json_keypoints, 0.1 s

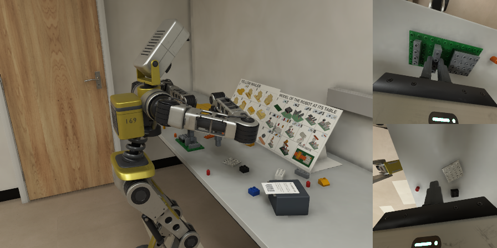R 310 -130 112, 0 0 -100, 99 11 0, 0. L 290 152 45, 1 -1 -100, -2 100 -1, 14. Base. Camera -290 -1291 644, 34 89 -32, 93 -37 -4
{"right": {"points": [309.8, -130.6, 231.7, 299.6, -131.6, 111.7, 319.5, -129.3, 111.7]}, "left": {"points": [289.0, 152.8, 164.6, 289.6, 169.4, 44.5, 290.2, 135.0, 44.7]}, "base": [0.0, 0.0, 0.000]}

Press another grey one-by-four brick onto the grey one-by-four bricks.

{"right": {"points": [310.7, -130.0, 231.3, 300.3, -131.0, 111.4, 320.2, -128.8, 111.3]}, "left": {"points": [287.8, 153.5, 153.6, 288.4, 164.0, 33.6, 288.7, 143.7, 33.5]}, "base": [0.1, 0.0, 0.000]}
